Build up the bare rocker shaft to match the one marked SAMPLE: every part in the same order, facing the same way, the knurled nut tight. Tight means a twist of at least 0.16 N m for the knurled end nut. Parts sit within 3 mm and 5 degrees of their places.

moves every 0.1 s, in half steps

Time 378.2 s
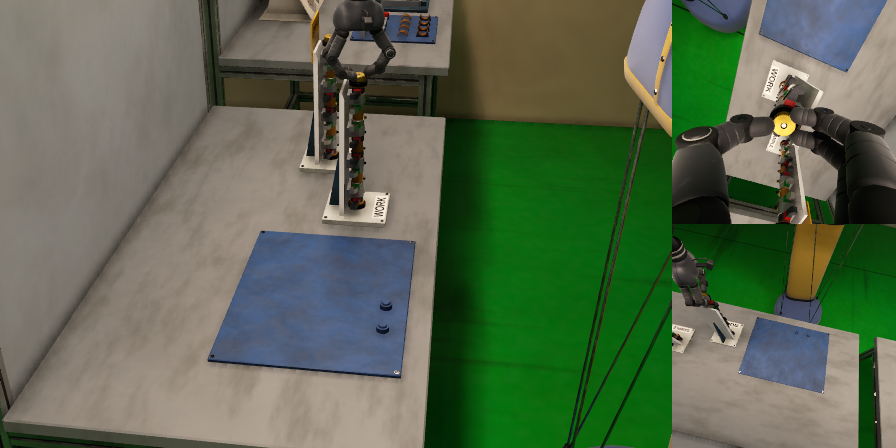C531 R507673708501600500401501484018t500477659i515516661m485520661e590559769

hold
R502496497
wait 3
Rt500510495i500491495m500489495
Rt500503499i500497499m500497499
Rt500499500i500501500m500501500
Rt500497500i500503500m500502500
Rt500496500i500504500m500504500
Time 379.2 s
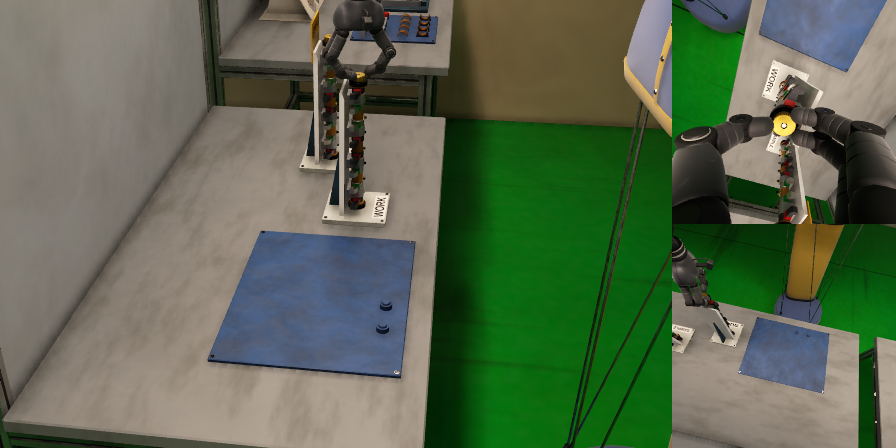C531 R507673708501600500401501484020t500476659i515517661m485520662e590558769

Rt500495500i500506500m500505500
Rt500496500i500509499m500507499
Rm500505499
Rt500499500m500502499
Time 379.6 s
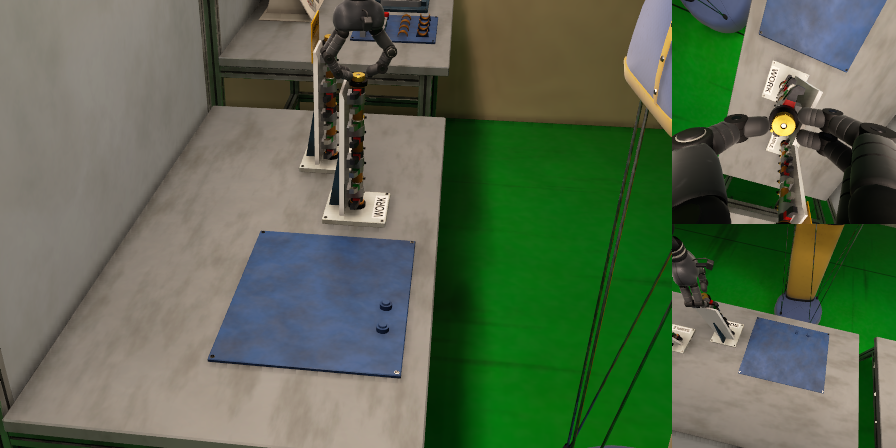C531 R507673708501600500401501484033t500471659i515526661m485527661e590558769

hold
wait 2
R502488501t500496500i500504500m500504500
R501476503502502501500t500491504i500512507m500512507e507484504
R504458501t500487512i500513514m500514514e508470503
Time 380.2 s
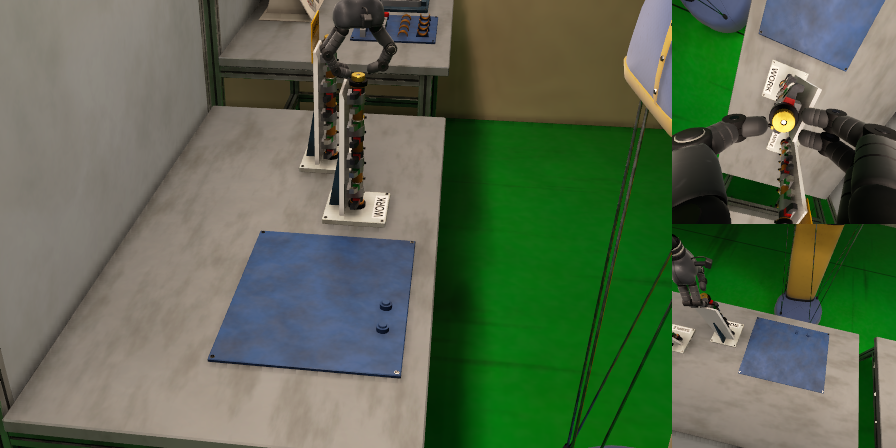C531 R507671708500600500401500485041t500467659i515531662m485531662e591557769

R515448496t500486516e512462503
R540450490500500500500i500504507e531468511
R563454489i500505504m500504504e547480516
R580466488t500496502e558500524
